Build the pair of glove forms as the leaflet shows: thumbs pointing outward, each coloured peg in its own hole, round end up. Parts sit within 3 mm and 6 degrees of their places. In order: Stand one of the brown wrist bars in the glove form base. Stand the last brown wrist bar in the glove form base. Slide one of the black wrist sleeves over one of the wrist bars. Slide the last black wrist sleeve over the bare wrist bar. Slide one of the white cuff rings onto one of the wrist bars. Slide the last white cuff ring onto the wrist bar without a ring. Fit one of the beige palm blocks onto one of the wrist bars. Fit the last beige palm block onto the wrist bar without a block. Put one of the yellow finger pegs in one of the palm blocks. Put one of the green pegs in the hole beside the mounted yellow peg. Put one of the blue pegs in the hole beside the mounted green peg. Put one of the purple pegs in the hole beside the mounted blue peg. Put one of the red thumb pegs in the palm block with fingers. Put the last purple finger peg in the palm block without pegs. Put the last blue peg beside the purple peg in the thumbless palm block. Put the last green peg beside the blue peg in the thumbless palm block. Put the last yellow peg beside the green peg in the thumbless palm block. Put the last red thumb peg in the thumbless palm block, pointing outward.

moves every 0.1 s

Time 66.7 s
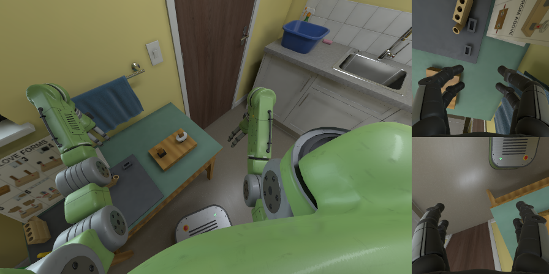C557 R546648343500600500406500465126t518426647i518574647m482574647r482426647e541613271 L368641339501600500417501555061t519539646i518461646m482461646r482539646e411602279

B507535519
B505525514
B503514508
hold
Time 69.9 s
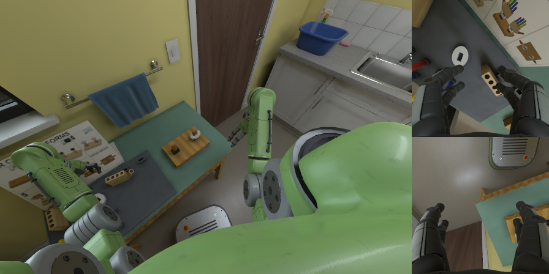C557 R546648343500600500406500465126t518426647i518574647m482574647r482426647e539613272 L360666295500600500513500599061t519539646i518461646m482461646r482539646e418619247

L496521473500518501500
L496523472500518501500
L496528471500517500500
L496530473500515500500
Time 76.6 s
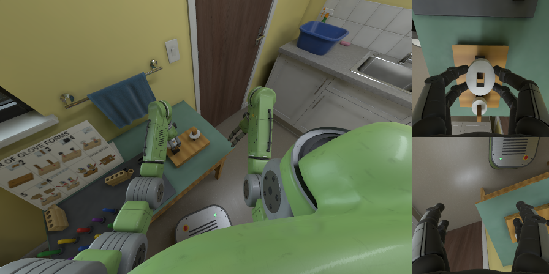C557 R545647343500600500406500465126t518426647i518574647m482574647r482426647e539613271 L450666347500600500436500576041t518529646i518472646m482471646r482529646e447621272

L499500499
L498500499
hold
hold
hold
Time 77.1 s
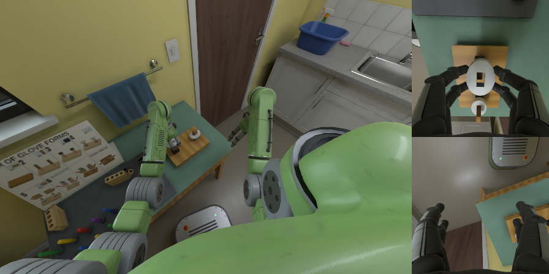C557 R545647343500600500406500465126t518426647i518574647m482574647r482426647e539613271 L450666347500600500436500577041t518529646i518472646m482471646r482529646e447622272

L500500498500499499500
L500501497500498499500
L500502497
L500502498500499500500
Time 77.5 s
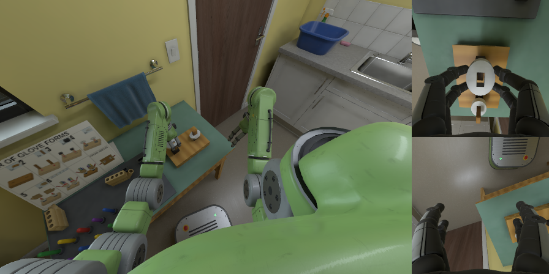C557 R545647343500600500406500465126t518426647i518574647m482574647r482426647e539613271 L450667347501600500434501575041t518529646i518472646m482471646r482529646e447622272

L500504498
L500505499
L500507499
L500508499
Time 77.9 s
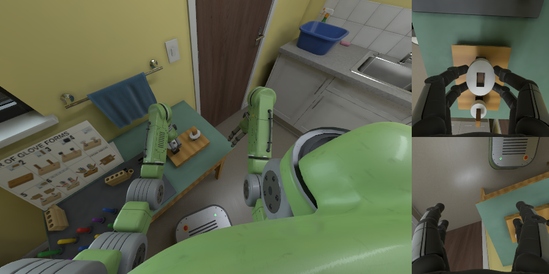C557 R545647343500600500406500465126t518426647i518574647m482574647r482426647e539613271 L450670347501600499434501575041t518529646i518472646m482471646r482529646e447623271

L500511498
L500513499
L499516499
L499516499
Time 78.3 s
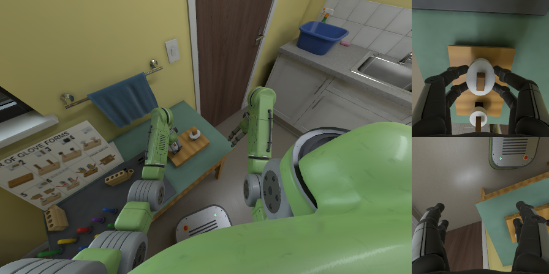C557 R545647343500600500406500465126t518426647i518574647m482574647r482426647e539613271 L450676346500600499434501575041t518529646i518472646m482471646r482529646e447625271

L500515499
L500514499
L500509498
hold
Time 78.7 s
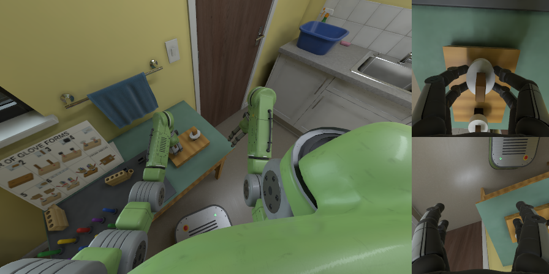C557 R545647343500600500406500465126t518426647i518574647m482574647r482426647e539613271 L450681347500600500434501575041t518529646i518472646m482471646r482529646e447627270

hold
Lt500490498i500515496m500515496r500484496
L499500499t500499500i500501500m500501500r500499500
Lt500501500i500499500m500499500r500501500
Lt500501500i500499500m500499500r500501500
Lt500502500i500499500m500499500r500502500
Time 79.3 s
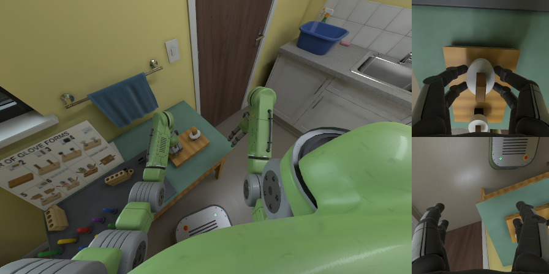C557 R545647343500600500406500465126t518426647i518574647m482574647r482426647e539613271 L450681347500600500434501575045t519531646i518470646m482469646r482531646e447627270

Lt500503500i500498500m500498500r500502500
L500500499t500504500i500496500m500496500r500504500
Lt500502500i500497500m500497500r500503500
Lt500501500i500497500m500497500
Lt500501500
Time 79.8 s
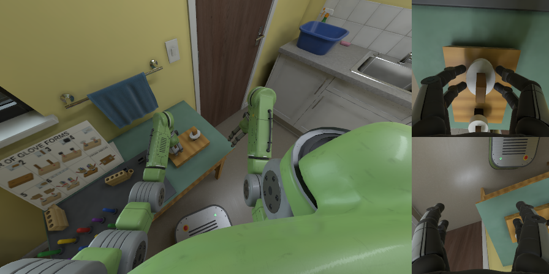C557 R545647343500600500406500465126t518426647i518574647m482574647r482426647e539613271 L450681346500600500434501575052t519535646i518466646m482465646r482535646e447628270

hold
Li500499500
L499494499
L500485499
L498481497
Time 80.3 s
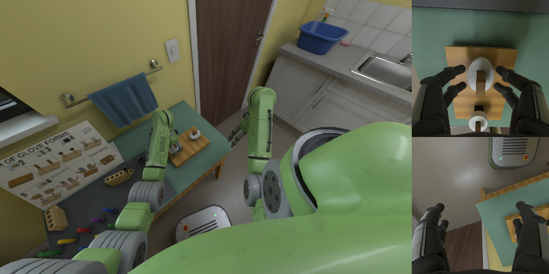C557 R545647343500600500406500465126t518426647i518574647m482574647r482426647e539613271 L450677346501600500434500575055t519536646i518465646m482464646r482535646e447627270

L494484495500498500500
L484490489500496500500
L472494480500493500500
L462497473499490500500
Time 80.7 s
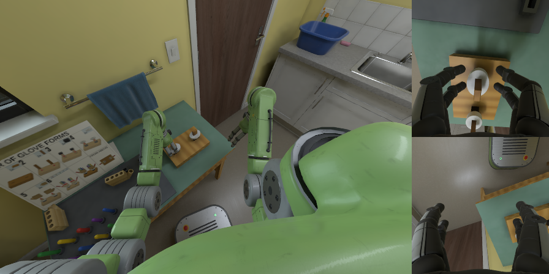C557 R545647343500600500406500465126t518426647i518574647m482574647r482426647e539612271 L441674340500600500428500570055t519536646i518465646m482464646r482535646e445627266

L456498469499487500500
L454499468500485500500
L454499468500485500500
L454499468499484500500
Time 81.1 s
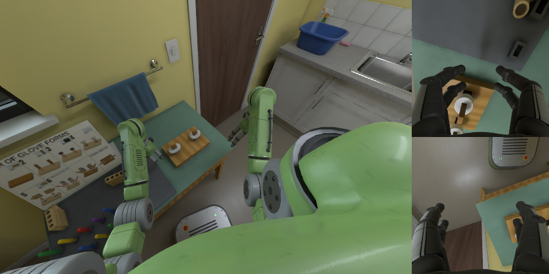C557 R545647343500600500406500465126t518426647i518574647m482574647r482426647e539613272 L422673328501600501415501553055t519536646i518465646m482464646r482535646e439630256

L454499468499483501500
L454500468499483501500
L454500468499483501500
L454499468499482500500
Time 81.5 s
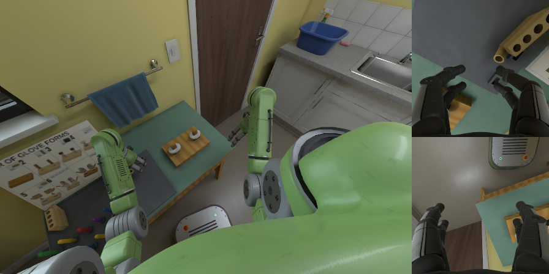C557 R545647343500600500406500465126t518426647i518574647m482574647r482426647e539613272 L405673316501600500405501533055t519536646i518465646m482464646r482535646e435631248

L455500467499482500500
L454499467500482501500
L454499468500482501500
L455500468499481501500
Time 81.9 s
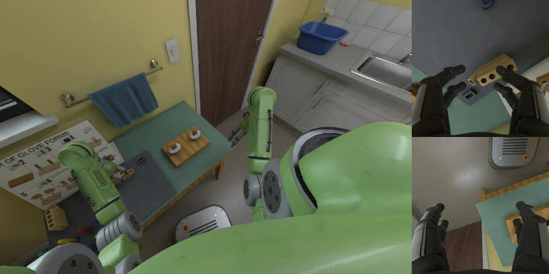C557 R545647343500600500406500465126t518426647i518574647m482574647r482426647e539613272 L383673301501600501400501503055t519536646i518465646m482464646r482535646e431632244

L455500468499481501500
L454499468499482501500
L455499468499482501500
L455499468500482501500
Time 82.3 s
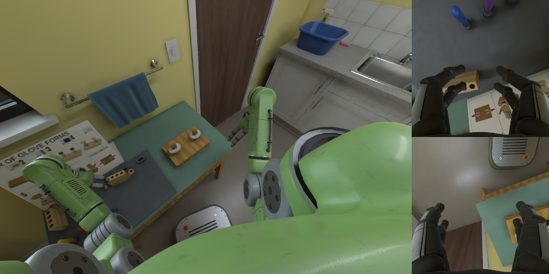C557 R545647343500600500406500465126t518426647i518574647m482574647r482426647e539613272 L364673287501600500403501476055t519536646i518465646m482464646r482535646e423631243

L455499468500483501500
L455499468499484501500
L455499468499484501500
L455499468500484501500
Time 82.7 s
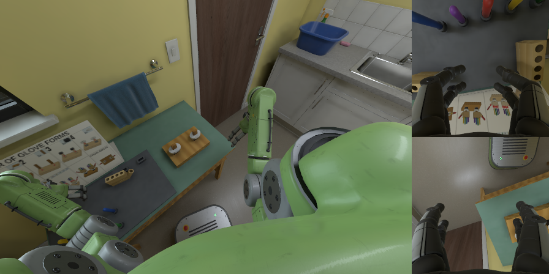C557 R546647343500600500406500465126t518426647i518574647m482574647r482426647e539613272 L344673274501600500412501453055t519536646i518465646m482464646r482535646e413629242

L455499469500485501500
L456500469500486501500
L459500471500487501500
L465500475500490502500
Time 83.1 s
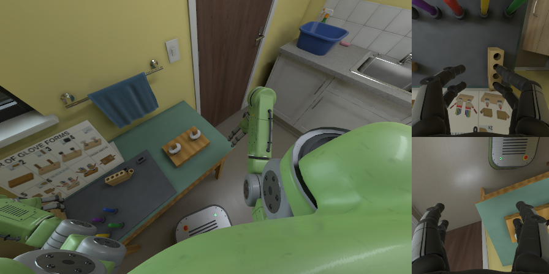C557 R546647343500600500406500465126t518426647i518574647m482574647r482426647e540613272 L325673261501600501423501436055t519536646i518465646m482464646r482535646e399625240

L474500481499493502500
L485500489499496501500
L494499496500498501500
hold
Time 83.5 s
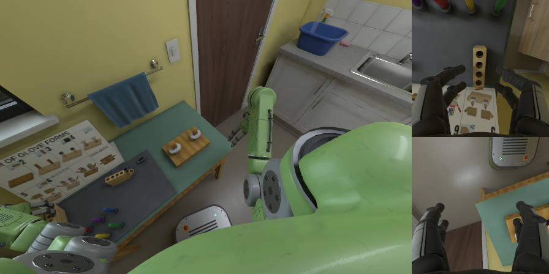C557 R546647343500600500406500465126t518426647i518574647m482574647r482426647e540613272 L319674257500600500427500432055t519536646i518465646m482464646r482535646e393622239

hold
hold
hold
L502499500
L503499500
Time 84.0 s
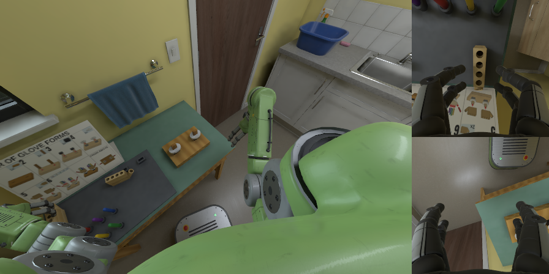C557 R546647343500600500406500465126t518426647i518574647m482574647r482426647e540613272 L319674257500600500427500432055t519536646i518465646m482464646r482535646e394622239

hold
L502498500
hold
hold
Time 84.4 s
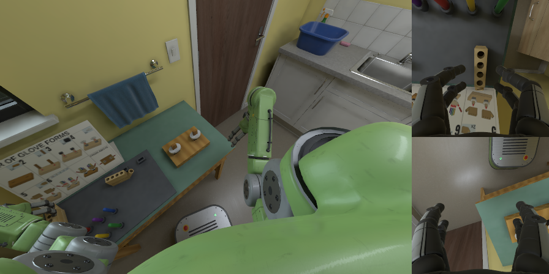C557 R546647343500600500406500465126t518426647i518574647m482574647r482426647e540613272 L320674257500600500427500432055t519536646i518465646m482464646r482535646e394622239

L501505499t500498500i500502500m500503500r500498500
L501510499500501500500t500495500i500504500m500505500r500495500
L501514499
L501515499t500496500i500504500m500505500r500496500
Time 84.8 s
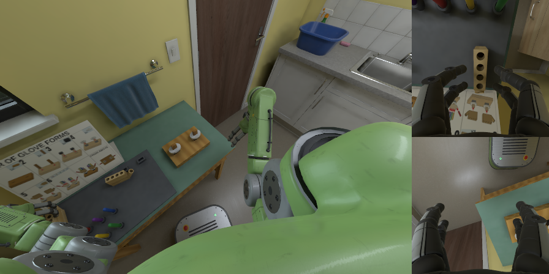C557 R546647343500600500406500465126t518426647i518574647m482574647r482426647e540613272 L320678257500600500426500432048t519532646i518468646m482468646r482532646e394623238

L502516499r500497500
L502512499t500490498i500515497m500515497r500485497
L502506499t500499500i500502500m500502500r500498500
Lt500491498i500513497m500513497r500487497
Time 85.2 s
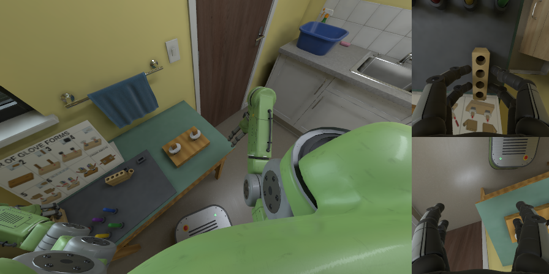C557 R546647343500600500406500465126t518426647i518574647m482574647r482426647e540613272 L320683257500600500426500432032t519525645i518477645m482478645r482522645e395625238

Lt500504502i500495502m500494502r500506502
L501499500t500504501
Li500492502m500491502r500508502
Lt500499500i500500501m500499500r500500501
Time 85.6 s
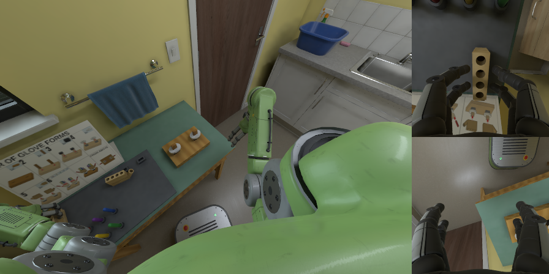C557 R546647343500600500406500465126t518426647i518574647m482574647r482426647e540613272 L320683257500600500426500432038t519528647i518474646m482474647r482527647e395625238

Lt500493500i500507500m500506500r500495500
Lt500489500i500511500m500509500r500494500
Lt500495500i500506499m500506499r500494499
Lt500496500i500505500m500506500r500494500
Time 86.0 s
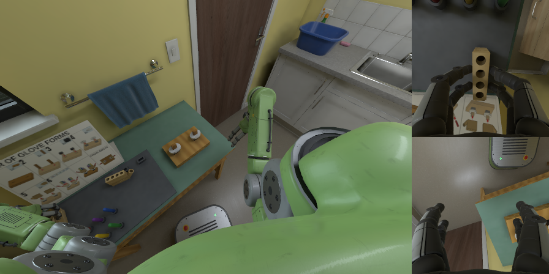C557 R546647343500600500406500465126t518426647i518574647m482574647r482426647e540613272 L320683257500600500426500432025t519520647i518480647m482479647r482522647e395625238

Lt500494498i500509497m500508497r500492497
Lt500484494i500523491m500522492r500479492
Lt500476488i500534482m500533483r500468483
Lt500477489i500533483r500469485
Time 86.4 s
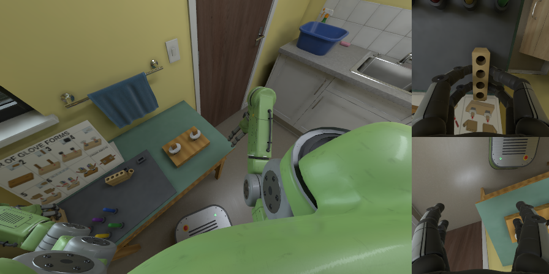C557 R546647343500600500406500465126t518426647i518574647m482574647r482426647e540613272 L320683257500600500426500432021t519519646i518482646m482482646r482519646e395625238

Lt500478490i500531484m500530485r500471486
hold
L501493499
L502484500
L505474502500501500500
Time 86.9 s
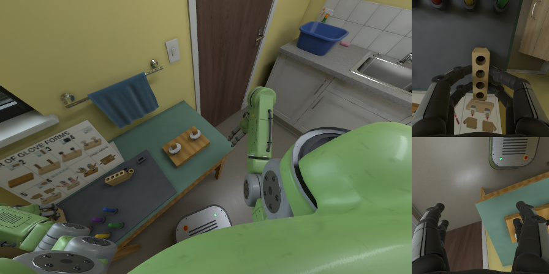C557 R546647343500600500406500465126t518426647i518574647m482574647r482426647e540613272 L320681257500600500426500432020t519518646i518482646m482482646r482519646e395624238

L509468505500502500500
L516466510500504500500
L524468515500505500500
L532471521500507499500
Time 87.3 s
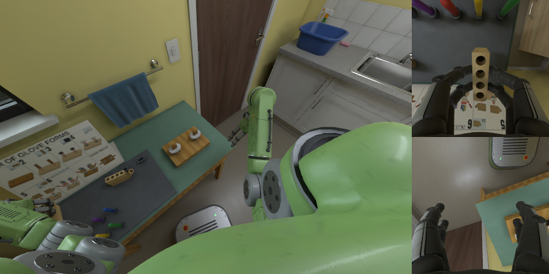C557 R546647343500600500406500465126t518426647i518574647m482574647r482426647e540613272 L326667261499600500423499436020t519518646i518482646m482482646r482519646e399623240

L538475526500508499500
L542479528500510499500
L544483529500511499500
L545486530500512499500
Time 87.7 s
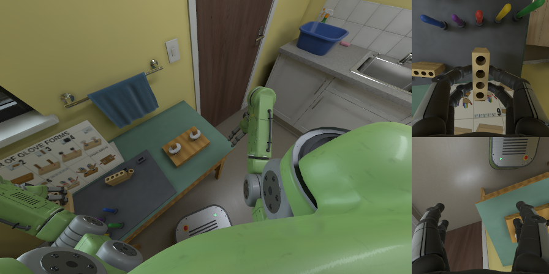C557 R546647343500600500406500465126t518426647i518574647m482574647r482426647e540613272 L341659271499600500416499446020t519518646i518482646m482482646r482519646e410622242

L545488530500512499500
L546490530499512499500
L546492531500513499500
L546494531500514499500
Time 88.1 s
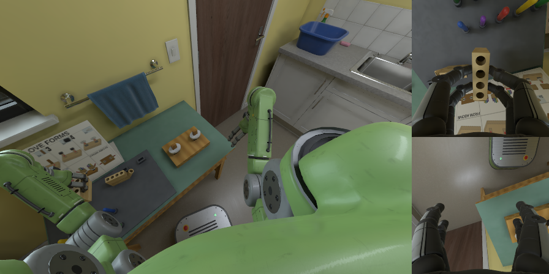C557 R545647343500600500406500465126t518426647i518574647m482574647r482426647e539613272 L362654286499600500407499463020t519518646i518482646m482482646r482519646e421620244

L546495531500514499500
L546496530500514499500
L546496530500514499500
L546497530500514499500
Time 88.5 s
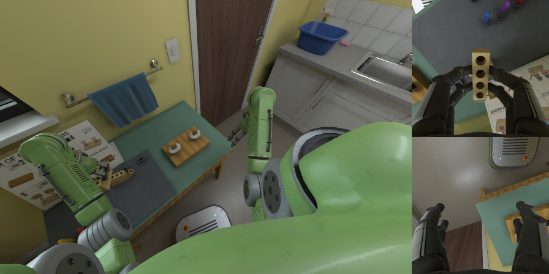C557 R545647343500600500406500465126t518426647i518574647m482574647r482426647e539613272 L379653297499600499402499481020t519518646i518482646m482482646r482519646e429618245

L546497530501515499500
L546498530501515499500
L546498531500515499500
L545499530500514499500
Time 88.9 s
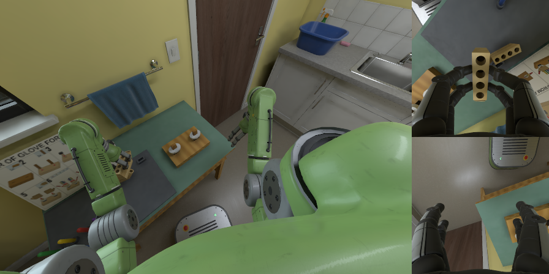C557 R545647343500600500406500465126t518426647i518574647m482574647r482426647e539613272 L401652312499600499400499505020t519518646i518482646m482482646r482519646e434617249

L545499530501514499500
L545499530501515499500
L546499529500515499500
L546499529501514499500
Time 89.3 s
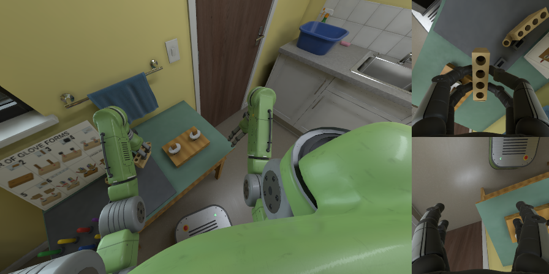C557 R545647343500600500406500465126t518426647i518574647m482574647r482426647e539613272 L418652323499600499403500524020t519518646i518482646m482482646r482519646e438617256

L545499530501514500500
L545498530501514500500
L545498530501513499500
L545499530501513499500
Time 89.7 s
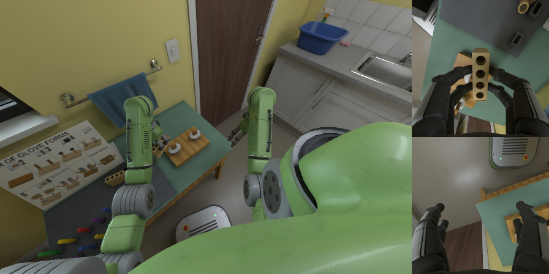C557 R545647343500600500406500465126t518426647i518574647m482574647r482426647e539613271 L437652336499600499410500543020t519518646i518482646m482482646r482519646e444616266

L544499529501513499500
L545498529501513499500
L544498530501512499500
L544499530501512500500
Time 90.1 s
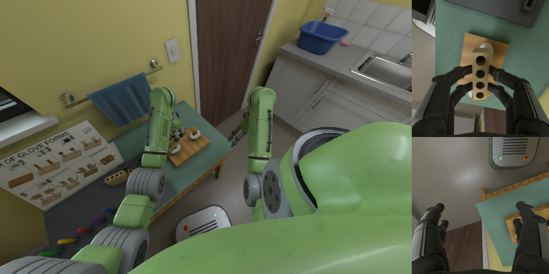C557 R545647343500600500406500465126t518426647i518574647m482574647r482426647e539613271 L459652351500600499421501561020t519518646i518482646m482482646r482519646e451613279

L544499530502511500500
L543499528502510499500
L541499527502509499500
L533500522501507499500
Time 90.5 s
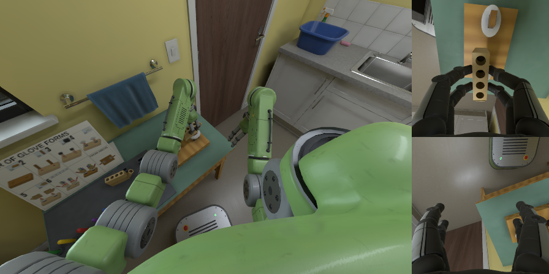C557 R545647343500600500406500465126t518426647i518574647m482574647r482426647e539613271 L477652363499600499431500573020t519518646i518482646m482482646r482519646e461606290

L523501515501505499500
L512501508502503499500
hold
Le499479499
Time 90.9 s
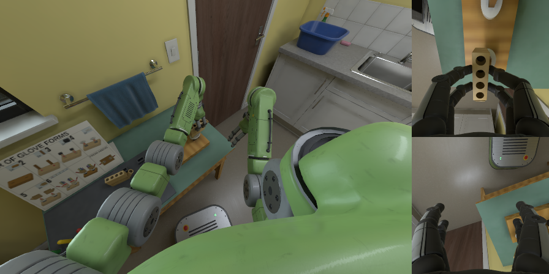C557 R545647343500600500406500465126t518426647i518574647m482574647r482426647e539612271 L484653368500600499435500576020t519518646i518482646m482482646r482519646e464602294

hold
Le499477500
Le500477500
Le500477500
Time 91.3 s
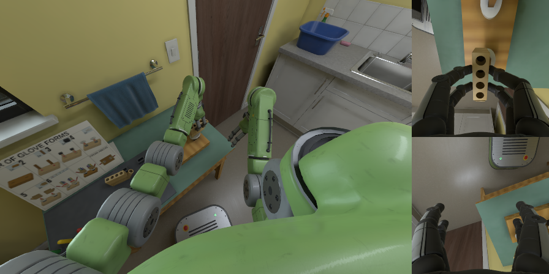C557 R545647343500600500406500465126t518426647i518574647m482574647r482426647e539612271 L484653368500600500435500576020t519518646i518482646m482482646r482519646e464602294

L498499499
hold
L498499498
hold
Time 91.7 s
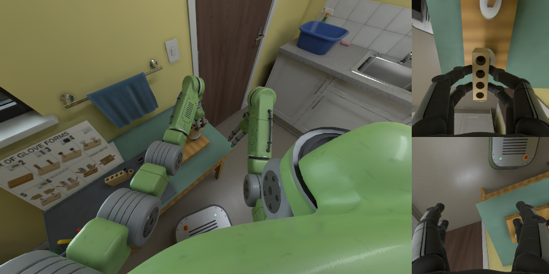C557 R545647343500600500406500465126t518426647i518574647m482574647r482426647e539612271 L484653368500600500435500576020t519518646i518482646m482482646r482519646e464602294

Li500532484m500529486r500472487
L499499499
L496498503
L492498506499500500500
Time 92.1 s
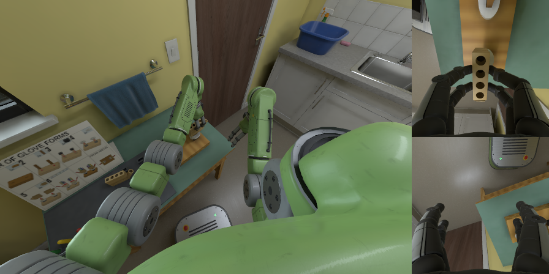C557 R545647343500600500406500465126t518426647i518574647m482574647r482426647e539612271 L483653370500600500435500576020t519518646i518482646m482482646r482519646e464602295

L491498507499501499500
L492500506
L495501503
L497503500
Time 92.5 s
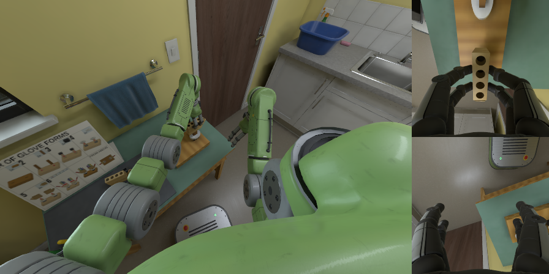C557 R545647343500600500406500465126t518426647i518574647m482574647r482426647e539612271 L480654372501600499436501577020t519518646i518482646m482482646r482519646e463598297

L499505499
L499506499
L499506499
L499507498
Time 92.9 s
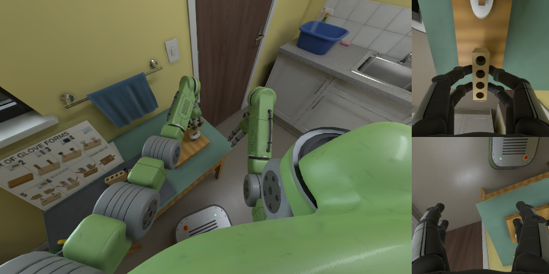C557 R545647343500600500406500465126t518426647i518574647m482574647r482426647e539612271 L480657372501600499436501577020t519518646i518482646m482482646r482519646e462599298

L499509498
L500510498
hold
L500501498
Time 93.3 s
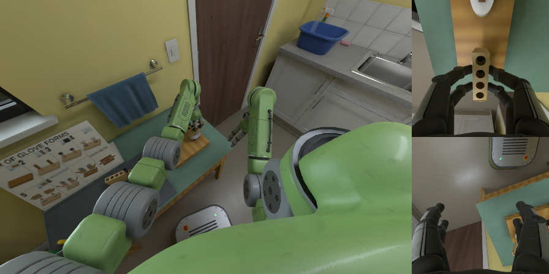C557 R545647343500600500406500465126t518426647i518574647m482574647r482426647e539612271 L480660372501600499436501577020t519518646i518482646m482482646r482519646e462600297

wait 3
Lt500480491i500530485m500527487r500473488
Lt500490496i500516494m500514495r500487495
Lt500501500i500500501m500501500r500500501
Li500499500m500499500r500501500
Lt500501500i500499500m500499500r500501500
Lt500501499i500498499m500498499r500501499
